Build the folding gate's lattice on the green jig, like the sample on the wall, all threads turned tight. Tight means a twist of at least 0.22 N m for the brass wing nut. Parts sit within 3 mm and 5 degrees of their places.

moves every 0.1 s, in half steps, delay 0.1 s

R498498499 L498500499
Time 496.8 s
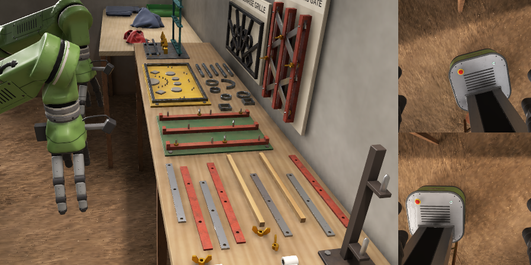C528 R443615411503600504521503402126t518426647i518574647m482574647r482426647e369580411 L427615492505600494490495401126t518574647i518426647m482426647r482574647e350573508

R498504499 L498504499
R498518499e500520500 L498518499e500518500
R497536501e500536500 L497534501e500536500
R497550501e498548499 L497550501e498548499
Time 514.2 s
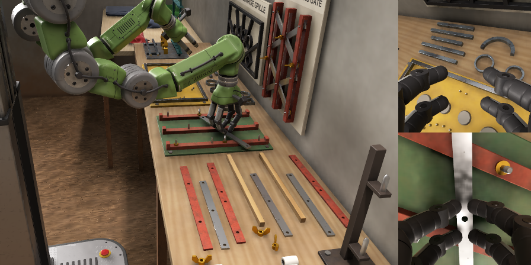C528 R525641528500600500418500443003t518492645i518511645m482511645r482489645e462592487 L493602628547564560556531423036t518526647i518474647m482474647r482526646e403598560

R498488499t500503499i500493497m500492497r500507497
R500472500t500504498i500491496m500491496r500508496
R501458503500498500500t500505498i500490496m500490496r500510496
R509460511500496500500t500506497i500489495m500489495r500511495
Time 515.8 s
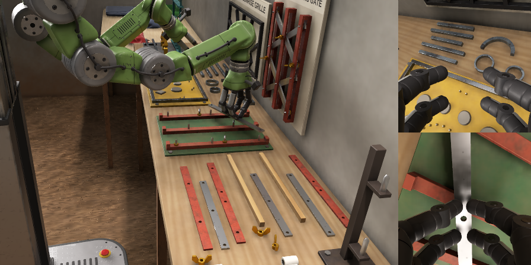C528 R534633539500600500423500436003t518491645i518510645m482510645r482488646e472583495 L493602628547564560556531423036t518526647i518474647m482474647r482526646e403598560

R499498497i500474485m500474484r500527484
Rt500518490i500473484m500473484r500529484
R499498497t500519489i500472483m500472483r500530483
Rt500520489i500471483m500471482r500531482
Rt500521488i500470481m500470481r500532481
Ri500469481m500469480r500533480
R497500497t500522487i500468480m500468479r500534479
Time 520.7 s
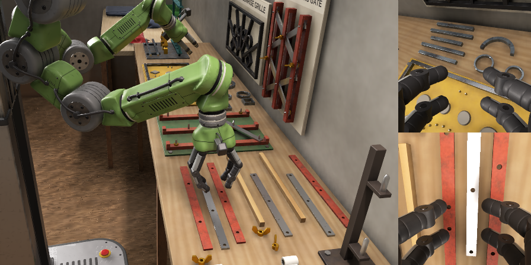C528 R514632437507600497402506479036t518474647i518526647m482526647r482474647e438595459 L493602628547564560556531423036t518526647i518474647m482474647r482526646e403598561

R494536479505502510500
R494524492
R496510499
hold
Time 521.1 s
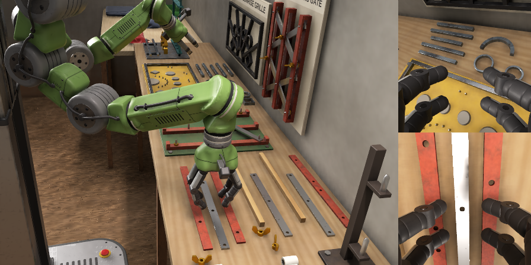C528 R513639433500600500402500481036t518474647i518526647m482526647r482474647e443596456 L493602628547564560556531423036t518526647i518474647m482474647r482526646e403598561

hold
hold
hold
R497498501
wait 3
R502510501500502500500t500505500i500495500m500494500r500506500
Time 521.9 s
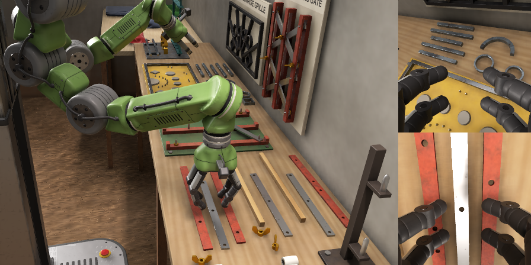C528 R513639433500600500402500481036t518474647i518526647m482526647r482474647e442596456 L493602628547564560556531423036t518526647i518474647m482474647r482526646e403598561

R504520501
R502526501t500505500i500495500m500494500r500506500
R500526500t500505500i500495500m500494500r500506500
R498520499500500500500t500505500i500495500m500494500r500506500
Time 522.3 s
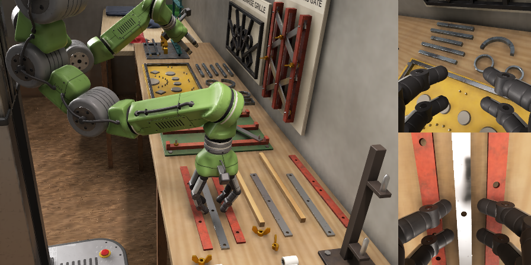C528 R514643433500600500402500482025t518480647i518521647m482520647r482480647e443597456 L493602628547564560556531423036t518526647i518474647m482474647r482526646e403598561

R498512499t500505500i500495500m500494500r500506500
Rt500505500i500495500m500494500r500506500
Rt500505500i500495500m500494500r500501500
Rt500501500i500495500m500499499
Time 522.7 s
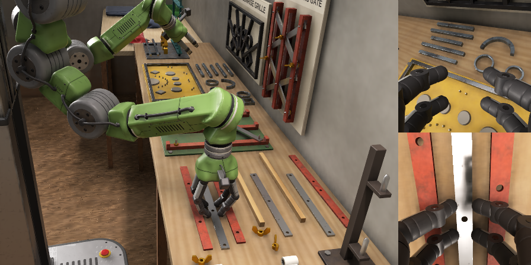C528 R514645433500600500402500481013t518486647i518515647m482514648r482486647e443599456 L493602628547564560556531423036t518526647i518474647m482474647r482526646e403598561

Ri500498500
Rt500507497i500491496m500489495r500512495
Rt500508497i500492497r500512496
R497502501m500491498
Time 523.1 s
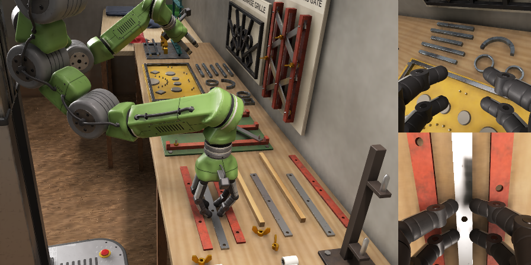C528 R514645433500600500402500482008t518488646i518512646m482511646r482489646e443599456 L493602628547564560556531423036t518526647i518474647m482474647r482526646e403598561

Ri500494497m500491497
Rt500503499i500493497m500490497r500510497
R497502501t500504498i500491496m500489495r500511495
R497494501t500505498i500490496m500488495r500513495
R497482503t500506497i500489495m500486494r500514494
R495462513500498500500t500507497i500488494m500485493r500515493
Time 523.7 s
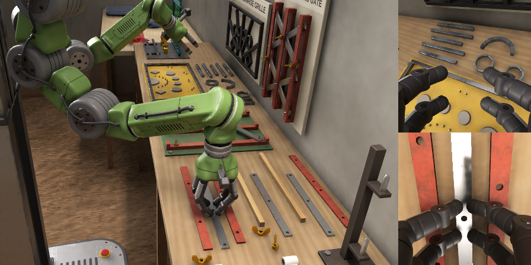C528 R514645433500600500402500482003t518491645i518510645m482510646r482489646e443598456 L493602628547564560556531423036t518526647i518474647m482474647r482526646e403598561

R493444527500496500500t500508496i500487493m500484492r500517492
R490436549500492500500t500509496i500485493m500483492r500518492
R487438569500490500500t500510495i500484492m500482491r500519491
R482452589500486500500t500511495i500483492m500480491r500521490
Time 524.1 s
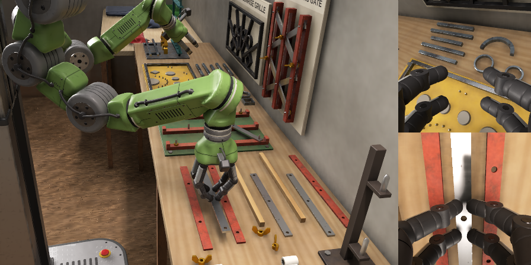C528 R513635439500600500402500479003t518491645i518510645m482510646r482489646e442594458 L493602628547564561556531423036t518526647i518474647m482474647r482526646e403598560

R480466603500484500500t500512494i500482491m500479489r500522489
R479480611502484501500t500513494i500481490m500478489r500523488
R479486611502484501500t500514493i500479489m500477487r500524487
R478490613502484501500i500478488m500476486r500526486
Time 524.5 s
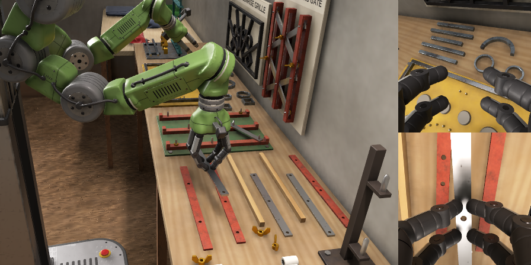C528 R509628462500600500405500468003t518491645i518510645m482510646r482489647e436590463 L493602628547564561556531423036t518526647i518474647m482474647r482526646e403598561

R478492613502484501500t500515492i500477487m500475486r500527485
R478496613502482501500t500516492i500476487m500474485r500528485e495482515 Le500502500
R478498613502482501500t500517491i500475486m500473484r500529484
R480498614502484501500i500474485m500471483r500530483
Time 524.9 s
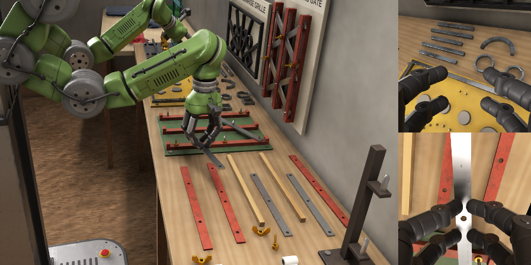C528 R506627482500600500409500458003t518491645i518510645m482510646r482489647e435589465 L493602628547564561556531423036t518526647i518474647m482474647r482526646e403598561

R480500614502484501500t500518490i500473484m500470482r500531482
R480500614502484501500t500519489i500472483m500469481r500532480
R478504613503482499500t500520488i500471482m500468480r500533479
R480506609503484499500t500521488i500470481m500467479r500534478
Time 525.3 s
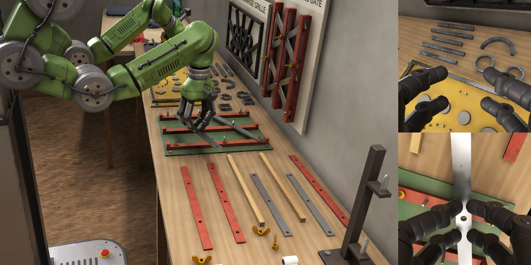C528 R502627505499600499415499447003t518491645i518510645m482510646r482489647e438588470 L493602628547564561556531423036t518526647i518474647m482474647r482526646e403598561

R480510601502484501500t500522487i500469480m500466478r500535477
R484514585502488501500i500468479m500465477r500536476
R486516565503490499500
R492514542503494499500
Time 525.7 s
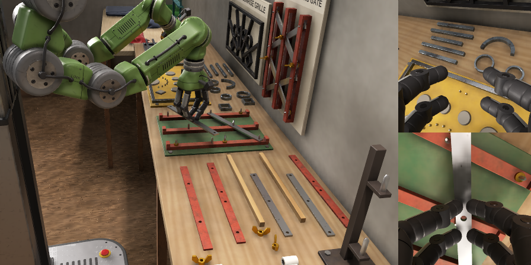C528 R499629525499600499421499439003t518491645i518510645m482510646r482489647e443590478 L493602628547564560556531423036t518526647i518474647m482474647r482526646e403598561

R495510521
R497504508
hold
hold
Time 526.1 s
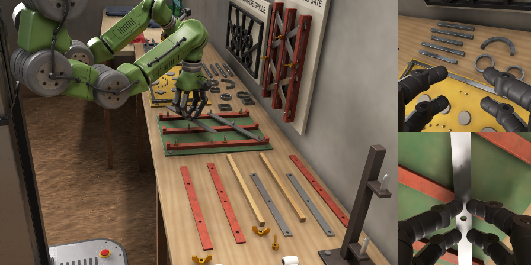C528 R498632532500600500423500437003t518491645i518510645m482510646r482489647e444591481 L493602628547564560556531423036t518526647i518474647m482474647r482526646e403598561

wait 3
R499498497
hold
hold
R499498497
hold
hold
R497502497
R495504496500498500500
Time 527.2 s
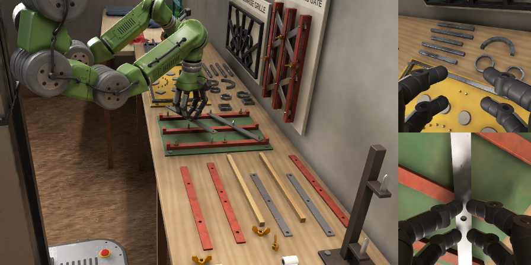C528 R498632531500600500423500437003t518491645i518510645m482510646r482489647e444592481 L493602628547564560556531423036t518526647i518474647m482474647r482526646e403598561

R495506496
R497506497
R499508497
R499510497
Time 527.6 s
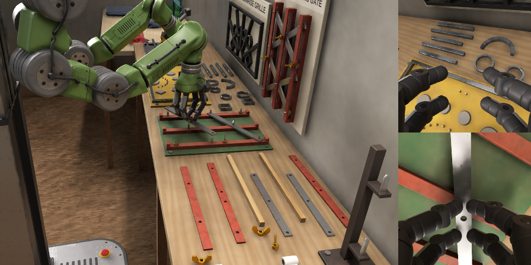C528 R497633531499600500423500436003t518491645i518510645m482510646r482489647e443592480 L493602628547564560556531423036t518526647i518474647m482474647r482526646e403598561

R498512499
R498514499
R498516499
R498516499
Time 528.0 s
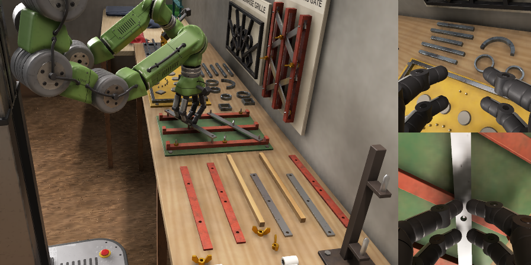C528 R497636531499600500423500436003t518491645i518510645m482510646r482489647e443594480 L493602628547564560556531423036t518526647i518474647m482474647r482526646e403598561

R499516497
R499514497
R499510497
hold
